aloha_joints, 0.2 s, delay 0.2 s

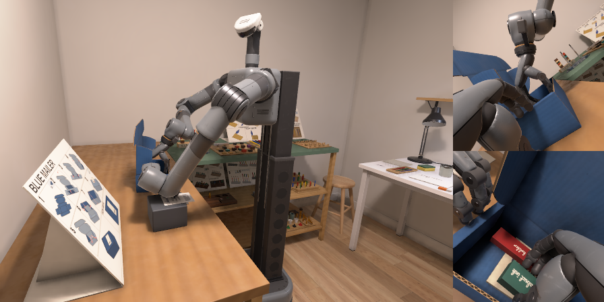R joints 52 39 -84 112 25 -80 99, 479 -7 53, -13 2 -99, 99 -10 -13, 40, tips 17 19 124, 26 75 125, 6 75 124, -15 75 121. L joints 62 60 -115 77 24 61 32, 504 145 62, 2 -62 -79, -1 79 -62, 64, tips 17 -6 124, 27 -87 125, 6 -87 124, -16 -87 121. Torso joints 750. Base. Camera 521 1146 452, -29 -92 -25, -95 29 4
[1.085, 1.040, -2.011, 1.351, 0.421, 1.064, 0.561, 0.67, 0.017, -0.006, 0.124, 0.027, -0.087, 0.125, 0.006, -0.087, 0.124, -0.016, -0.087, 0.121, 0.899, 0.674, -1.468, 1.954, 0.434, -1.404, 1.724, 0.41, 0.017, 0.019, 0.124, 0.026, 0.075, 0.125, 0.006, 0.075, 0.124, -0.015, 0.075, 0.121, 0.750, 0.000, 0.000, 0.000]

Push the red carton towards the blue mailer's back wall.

[1.084, 1.024, -2.024, 1.336, 0.409, 1.031, 0.559, 0.51, 0.017, -0.007, 0.124, 0.024, -0.055, 0.119, 0.006, -0.092, 0.125, -0.016, -0.087, 0.121, 0.893, 0.656, -1.479, 1.908, 0.426, -1.376, 1.710, 0.41, 0.017, 0.018, 0.124, 0.026, 0.074, 0.125, 0.006, 0.076, 0.125, -0.015, 0.075, 0.121, 0.749, 0.000, 0.000, 0.000]
